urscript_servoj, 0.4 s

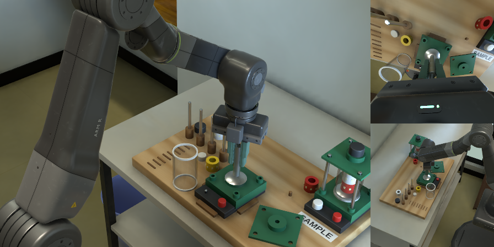R joints -7 36 87 0 57 162, 550 -6 127, -1 0 -100, 42 -91 0, 15. Torso joints 457. Base. Camera -182 -663 946, 53 60 -59, 75 -66 0
servoj([-0.1219, 0.6351, 1.5262, -0.0008, 0.9877, 2.8355])
rq_move(220)
set_torso([0.457])
set_base([0.000, 0.000, 0.0000])

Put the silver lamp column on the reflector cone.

servoj([-0.1219, 0.6354, 1.5250, -0.0009, 0.9869, 2.8337])
rq_move(185)
set_base([0.000, 0.000, 0.0001])
